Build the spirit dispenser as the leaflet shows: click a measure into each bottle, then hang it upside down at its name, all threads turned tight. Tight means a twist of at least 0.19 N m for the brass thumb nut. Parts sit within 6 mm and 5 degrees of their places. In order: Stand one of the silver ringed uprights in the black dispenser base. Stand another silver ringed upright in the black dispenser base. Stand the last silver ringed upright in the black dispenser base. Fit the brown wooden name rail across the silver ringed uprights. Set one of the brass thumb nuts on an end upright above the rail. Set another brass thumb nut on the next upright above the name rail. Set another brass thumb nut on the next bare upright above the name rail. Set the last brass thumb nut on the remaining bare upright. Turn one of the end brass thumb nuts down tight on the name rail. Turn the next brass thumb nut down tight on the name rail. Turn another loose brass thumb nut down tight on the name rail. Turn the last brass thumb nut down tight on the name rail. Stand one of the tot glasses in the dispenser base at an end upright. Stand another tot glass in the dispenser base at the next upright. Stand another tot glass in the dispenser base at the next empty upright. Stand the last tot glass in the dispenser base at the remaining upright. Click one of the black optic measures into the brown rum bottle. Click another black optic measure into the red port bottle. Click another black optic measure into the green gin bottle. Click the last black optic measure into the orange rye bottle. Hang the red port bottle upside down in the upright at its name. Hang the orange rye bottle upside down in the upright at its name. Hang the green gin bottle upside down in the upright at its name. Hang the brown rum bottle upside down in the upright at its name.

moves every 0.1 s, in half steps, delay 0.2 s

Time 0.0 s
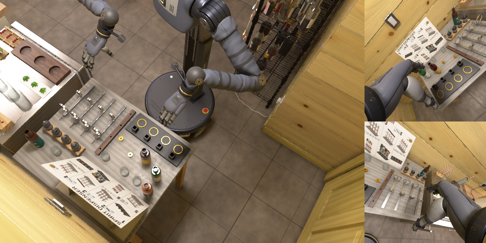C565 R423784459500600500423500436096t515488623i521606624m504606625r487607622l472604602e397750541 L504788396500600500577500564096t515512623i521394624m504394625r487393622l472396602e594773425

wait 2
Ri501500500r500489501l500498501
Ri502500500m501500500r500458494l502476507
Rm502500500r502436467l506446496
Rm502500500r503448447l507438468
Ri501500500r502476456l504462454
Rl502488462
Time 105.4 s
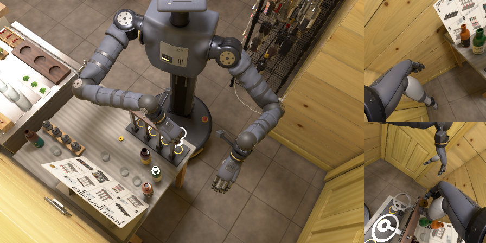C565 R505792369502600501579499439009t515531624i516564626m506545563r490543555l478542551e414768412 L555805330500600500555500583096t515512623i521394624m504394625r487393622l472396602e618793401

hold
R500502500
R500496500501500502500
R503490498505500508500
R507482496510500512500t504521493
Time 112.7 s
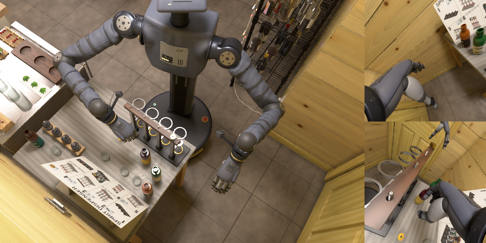C565 R456820384511599509579497438023t515521624i516573626m506543574r490540566l479539559e384781457 L555805330500600500555500583096t515512623i521394624m504394625r487393622l472396602e618793401

R450578534492512510500
R461576527494510509500
R472560515495508508500e497500525
R485540507498504504500
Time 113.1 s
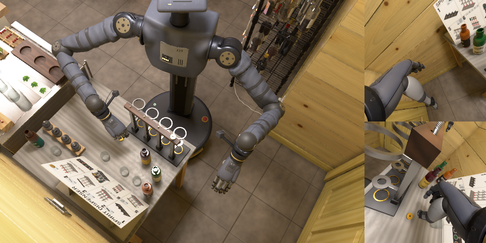C565 R444837393504600502573499431023t515521624i516573626m506543574r490540566l479539559e380781473 L555805330500600500555500583096t515512623i521394624m504394625r487393622l472396602e618793401

R496518500
hold
hold
hold
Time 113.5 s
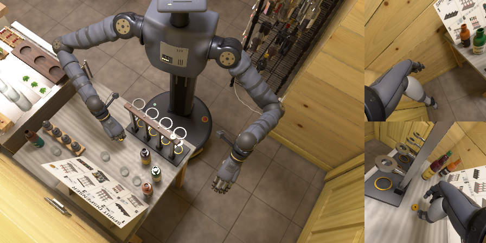C565 R439847395500600500570500429023t515521624i516573626m506543574r490540566l479539559e380781476 L555805330500600500555500583096t515512623i521394624m504394625r487393622l472396602e618793400

hold
R500510500
R500522500
R500538500
R500550500
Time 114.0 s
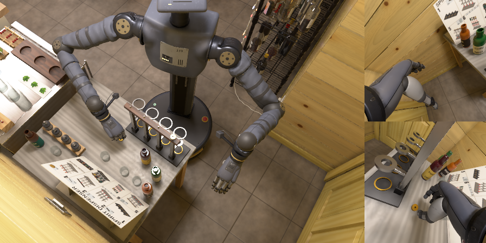C565 R440847395500600500570500429023t515521624i516573626m506543574r490540566l479539559e380782476 L555805330500600500555500583096t515512623i521394624m504394625r487393622l472396602e618793401

R500550500
R499542503
R501528502498502501500
R500516500
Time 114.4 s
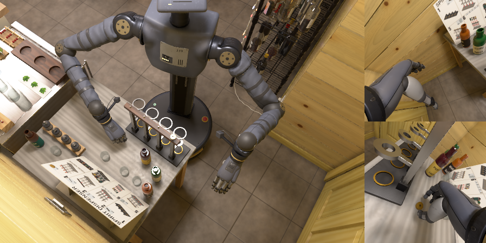C565 R440857394500600500570500429023t515521624i516573626m506543574r490540566l479539559e382786475 L555805330500600500555500583096t515512623i521394624m504394625r487393622l472396602e618793401

R500508500500500500500
hold
hold
hold
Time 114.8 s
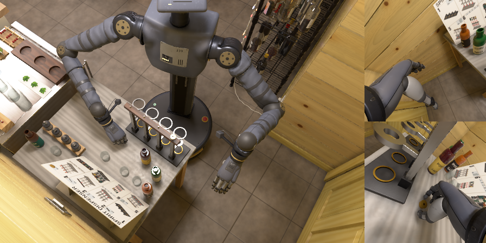C565 R440861395500600500570500428023t515521624i516573626m506543574r490540566l479539559e383788475 L555805330500600500555500583096t515512623i521394624m504394625r487393622l472396602e618793401

hold
Rt500505500i500494500
hold
Rt500505500i500494500
Rt500505500i500493500
Rt500504500i500493500
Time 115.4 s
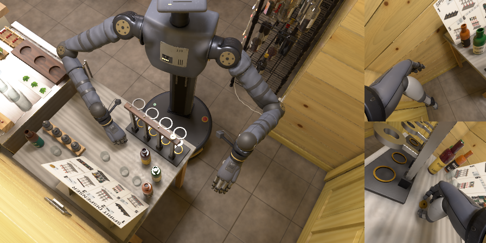C565 R440861395500600500570500428017t515524625i516569626m506543574r490540566l479539559e383788475 L555805330500600500555500583096t515512623i521394624m504394625r487393622l472396602e618793401

Rt500504500i500493500
Rt500504499i500494498
Rt501512497i502487496m500500498r500500498l500500498
Rt501521493i503481492m500500497r500500497
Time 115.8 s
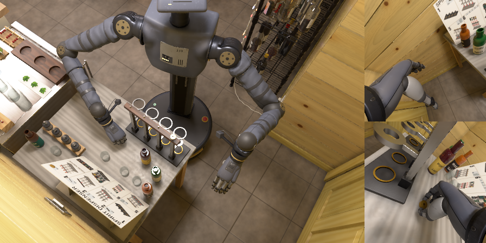C565 R440861395500600500570500428011t515527625i515564626m506543574r490540566l479539559e383788475 L555805330500600500555500583096t515512623i521394624m504394625r487393622l472396602e618793401

Rt502523492i504479492m500500497l501500497
Rt502523493i504478492m500500497r500500497
Rt502519494i503482493m500500497r500500497l501501497
Rt501512497i500488496m500500497
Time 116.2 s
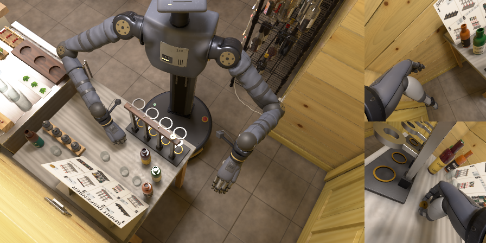C565 R440862395500600500570500428008t515529624i516561625m507543571r490540563l479539557e383788475 L555805330500600500555500583096t515512623i521394624m504394625r487393622l472396602e618793401

Rt502510498i499490497m500500497r500500497l500500498
Rm500500497l500500498
Rm500500497r500501497l500500498
Rm500500497l500501498
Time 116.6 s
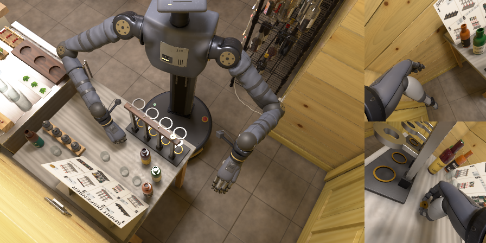C565 R440862395500600500570500428009t515529624i516562626m507543568r491540560l479540554e383788475 L555805330500600500555500583096t515512623i521394624m504394625r487393622l472396602e618793401

hold
Rm500501498r499501498l500501499
hold
hold
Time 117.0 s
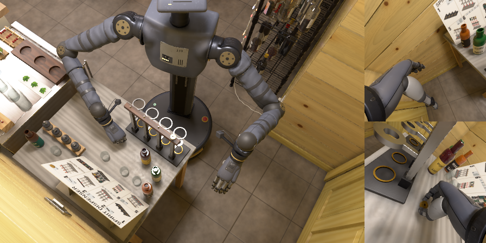C565 R440861395500600500570500428010t515529625i515562626m507544563r490542557l479541552e383788475 L555805330500600500555500583096t515512623i521394624m504394625r487393622l472396602e618793401

Rr500502499l500501499
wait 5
R500490500
R500480500
R502458499
R505436497501498502500
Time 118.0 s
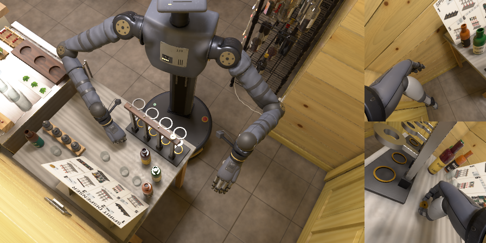C565 R440861395500600500570500428010t515529625i515562626m507545563r490543556l478542550e383787475 L555805330500600500555500583096t515512623i521394624m504394625r487393622l472396602e618793401

R511420491504496502500
R516410485504496502500
R524406478507494503500t501512497i502488497
R531408473508494505500t501514496i502486496
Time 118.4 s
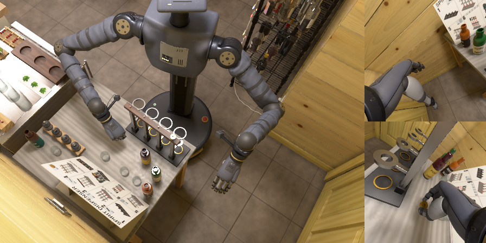C565 R441848394499600501571501429010t515529625i515562626m507545563r490543556l478542550e381783474 L555805330500600500555500583096t515512623i521394624m504394625r487393622l472396602e618793400

R539412468508494505500t501516495i502484495e506484432
R543414468507492503500t501518494i503482493
R548416467507492503500t501511497i502489496
R554418470507494503500t501510498i502490497m500501500
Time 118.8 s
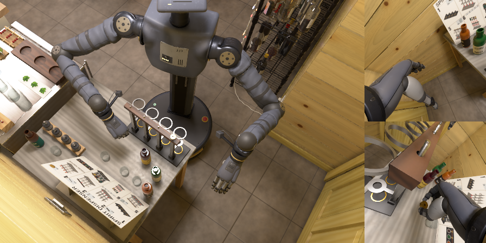C565 R447827388496600505573507432009t515529624i515562626m507544563r490543556l478542550e382780463 L555805330500600500555500583096t515512623i521394624m504394625r487393622l472396602e618793401

R558420472505496504500t501510497
R560424476502496503500
R565426480502496503500
R570428486
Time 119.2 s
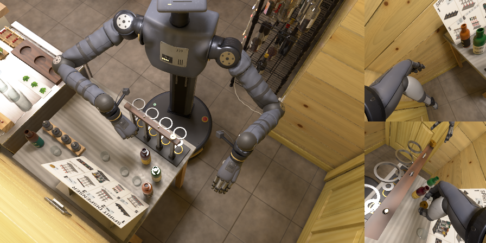C565 R459809382493599510576512437010t515529624i516562626m507545563r490543556l478542550e387776445 L555805330500600500555500583096t515512623i521394624m504394625r487393622l472396602e618793401

R575434495498498501500
R578442500497498502500
R578458507
R572478513498500501500
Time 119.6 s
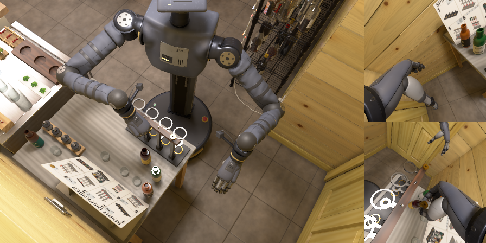C565 R474793379491599510578513438010t515529624i516562626m507545563r490543556l478542550e396770428 L555805330500600500555500583096t515512623i521394624m504394625r487393622l472396602e618793401

R552496512498500501500
R530506510
R510508505
R501504502
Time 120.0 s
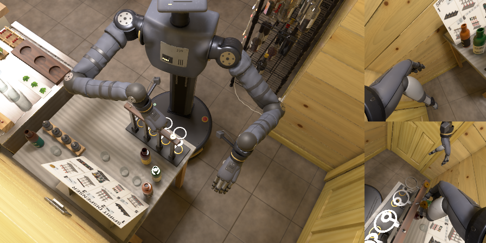C565 R489788380489599508578514439010t515529624i516562626m507545563r490543556l478542550e406766418 L555805330500600500555500583096t515512623i521394624m504394625r487393622l472396602e618793401

hold
hold
hold
R501506502
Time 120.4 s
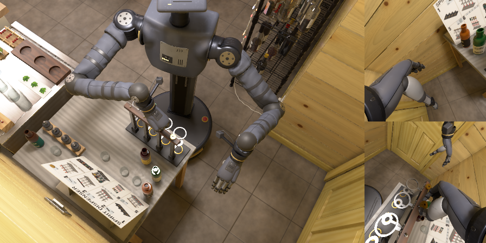C565 R491789381489599508578514439010t515529624i516562626m507545563r490543556l478542550e407766417 L555805330500600500555500583096t515512623i521394624m504394625r487393622l472396602e618793401

R502510503498500501500
R502510503
R501508502e497498502
R498504501
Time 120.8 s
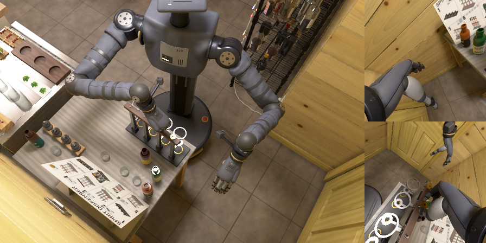C565 R491790381489599508578514438010t515529624i516562626m507545563r490543556l478542550e407767417 L555805330500600500555500583096t515512623i521394624m504394625r487393622l472396602e618793401

R497502502
R498500504
R498500504
R497502502
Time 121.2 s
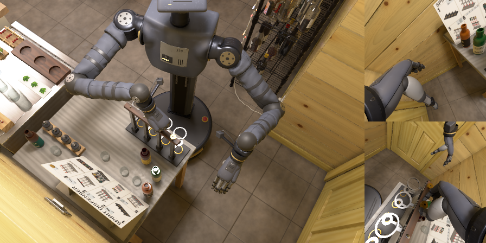C565 R491791382489599507578513438010t515529624i516562626m507545563r490543556l478542550e406767418 L555805330500600500555500583096t515512623i521394624m504394625r487393622l472396602e618793401

R497502502
R498500504
R498500504499500498500
R497502502496500493500
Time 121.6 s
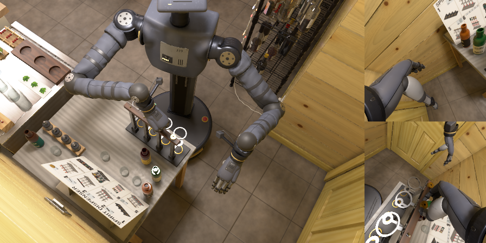C565 R490791382489599508578513438010t515529624i516562626m507545563r490543556l478542550e406767418 L555805330500600500555500583096t515512623i521394624m504394625r487393622l472396602e618793401

R498502501491500489500
R498506501489500486500
R498508501489500486500
R498506501
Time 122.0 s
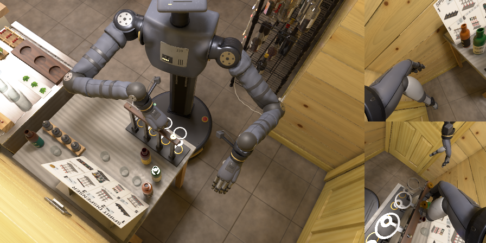C565 R490792382495600503578506438010t515529624i516562626m507545563r490543556l478542550e403769421 L555805330500600500555500583096t515512623i521394624m504394625r487393622l472396602e618793401

hold
hold
hold
hold
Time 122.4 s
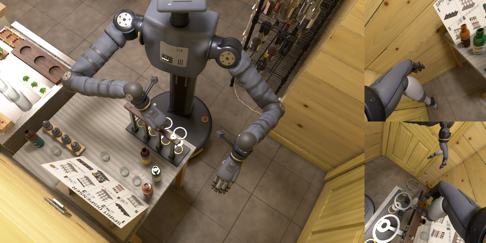C565 R490793382499600499578500438010t515529624i516562626m507545563r490543556l478542550e401773424 L555805330500600500555500583096t515512623i521394624m504394625r487393622l472396602e618793401

R500498500499500498500t502510498
hold
hold
Rt501508498i501492497
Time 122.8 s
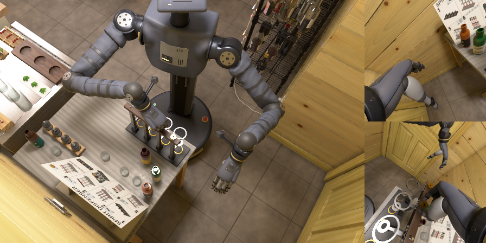C565 R490793382500600499578499438010t516529624i516562626m507545563r490543556l478542550e401773424 L555805330500600500555500583096t515512623i521394624m504394625r487393622l472396602e618793401

Rt500503499i500497499
Rt500499500i500501500
Rt500498500i500502500
Rt500497500i500503500
Rt500496500i500504500
Rt500493500i500509500m500499505r500498504l500498504
Rt500496500m500498507l500499503
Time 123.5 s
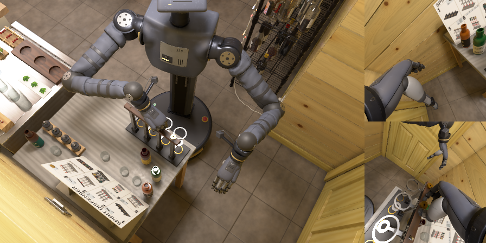C565 R490793382500600499578499438015t516526624i516565626m507545563r490543556l478542550e401773424 L555805330500600500555500583096t515512623i521394624m504394625r487393622l472396602e618793401

Ri499505500m500498507r500498507l501498506
Rm499500506l501499503
Rm499500504l500500502
Rm500500503r500500502l500500502
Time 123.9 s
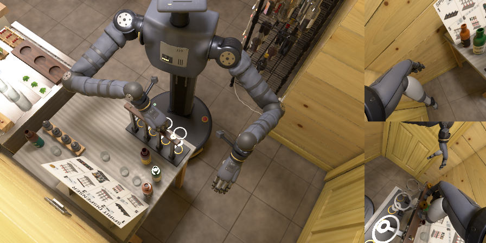C565 R490793382500600499578499438022t515521624i515573626m507543570r490541561l479540555e401773424 L555805330500600500555500583096t515512623i521394624m504394625r487393622l472396602e618793401

Rm500500502r500500502
Rr500500502
Rl500500502
Rr500499501
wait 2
R498488501
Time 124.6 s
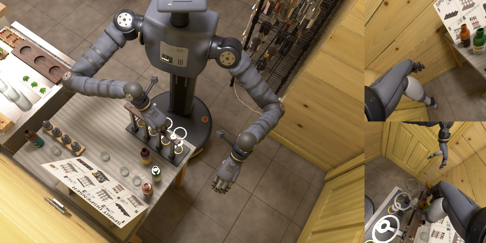C565 R490793382500600499578499438023t515521624i515574626m506543574r490540566l478539559e401773424 L555805330500600500555500583096t515512623i521394624m504394625r487393622l472396602e618793401

R496474500
R483462499500502500500
R463460498501508497500
R433478495501512494500
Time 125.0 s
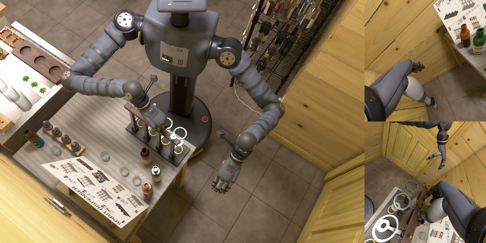C565 R489789382500600499578499438023t515521624i515574626m506543574r490540566l478539559e401771424 L555805330500600500555500583096t515512623i521394624m504394625r487393622l472396602e618793401

R407500495500516493500
R395518496501516490500
R394530497501516490500
R395536496502518492500
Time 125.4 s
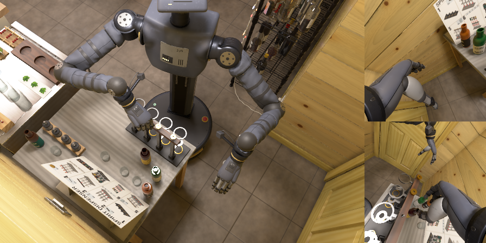C565 R473786381504600499571496430023t515521624i515574626m506543574r490540566l478539559e392770433 L555805330500600500555500583096t515512623i521394624m504394625r487393622l472396602e618793401

R398536496502516492500
R399538498500516493500
R398540496500516493500
R398540496503516493500
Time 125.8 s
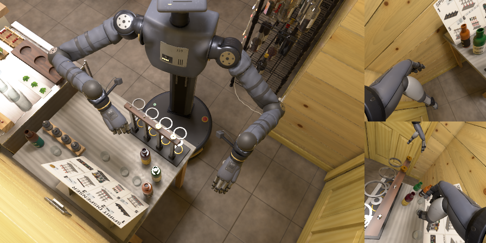C565 R450794380512599498562492422023t515521624i515574626m506543574r490540566l478539559e382773455 L555805330500600500555500583096t515512623i521394624m504394625r487393622l472396602e618793401

R398540496503516493500e487486561
R400542495502516496500
R400544495502516496500
R401544494502516496500
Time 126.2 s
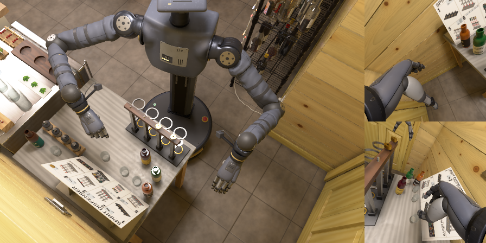C565 R428803379517599498551490415023t515521624i515574626m506543574r490540566l478539559e377772471 L555805330500600500555500583096t515512623i521394624m504394625r487393622l472396602e618793401

R401544494502516499500
R402546491502514499500
R403546489503514501500
R407548484504514502500
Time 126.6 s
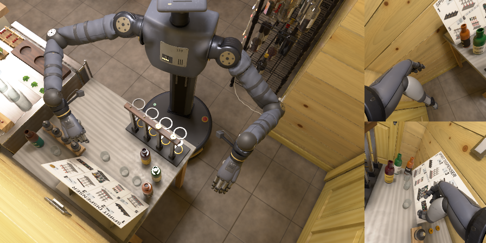C565 R406813378519598498540490409023t515521624i515574626m506543574r490540566l478539559e377771478 L555805330500600500555500583096t515512623i521394624m504394625r487393622l472396602e618793401

R407550481503516505500
R410552474504516507500
R415552467504514510500
R426554455503514512500e513516442
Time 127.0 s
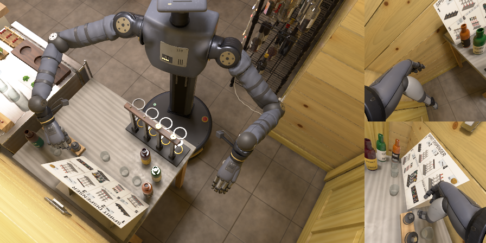C565 R384824374517599498529493405023t515521624i515574626m506543574r490540566l478539559e378774476 L555805330500600500555500583096t515512623i521394624m504394625r487393622l472396602e618793401

R440558443504516517500e519518433
R460560433502516518500e527522426
R481560434502516518500
R496548448500514514500
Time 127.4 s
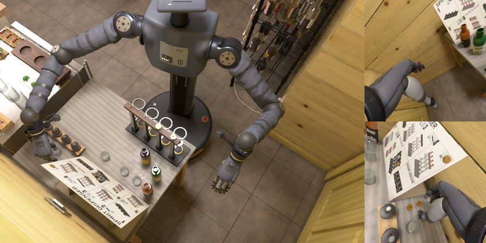C565 R369837364508600500519498402023t515521624i515574626m506543574r490540566l478539559e381779463 L555805330500600500555500583096t515512623i521394624m504394625r487393622l472396602e618793401

R503532467498510508500
R503516486
R502504496499502503500
hold
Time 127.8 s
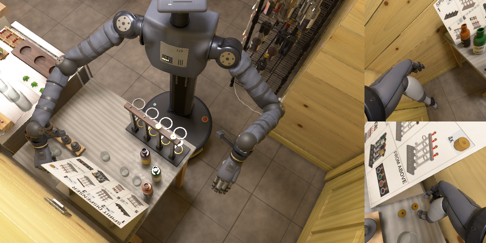C565 R367846354501600500510500401023t515521624i515574626m506543574r490540566l478539559e387783452 L555805330500600500555500583096t515512623i521394624m504394625r487393622l472396602e618793401

hold
hold
R502508499
R502522499
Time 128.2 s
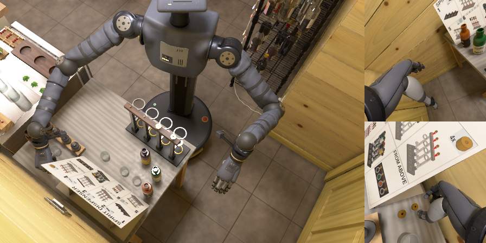C565 R367846354500600500510500400023t515521624i515574626m506543574r490540566l478539559e387783451 L555805330500600500555500583096t515512623i521394624m504394625r487393622l472396602e618793401

R499538498
R499548498
R502550499
R500542500
